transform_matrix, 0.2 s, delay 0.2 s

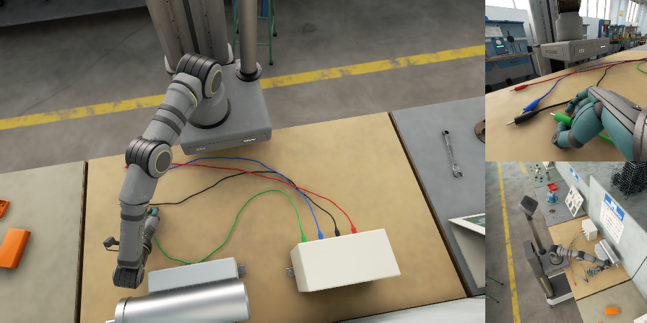R 328 -259 1, -65 -40 -64, -52 85 0, 12, tips 14 22 90, 14 56 91, 5 36 62. Base. Camera 617 35 918, -41 5 -91, 19 98 -3
matrix: -0.547 -0.522 -0.654 0.328 -0.336 0.853 -0.400 -0.259 0.767 0.001 -0.641 0.001; gripper: 0.012; thumb: 0.014 0.022 0.090; index: 0.014 0.056 0.091; middle: 0.005 0.036 0.062
base: 0.000 0.000 0.000

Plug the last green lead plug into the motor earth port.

matrix: -0.547 -0.525 -0.652 0.329 -0.336 0.851 -0.403 -0.259 0.767 -0.002 -0.642 -0.003; gripper: 0.005; thumb: 0.015 0.024 0.090; index: 0.015 0.048 0.091; middle: 0.005 0.037 0.062
